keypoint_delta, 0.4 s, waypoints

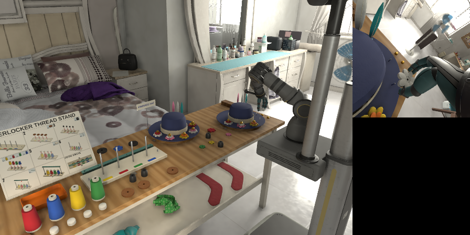R 550 666 1637, 0 100 -1, 75 1 66, 49, tips 12 7 105, 20 68 105, 6 70 105. Base. Camera 784, -1 40 92, 100 2 0

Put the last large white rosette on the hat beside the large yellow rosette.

R499527502511501509489501490t501514499i500493500m500494499
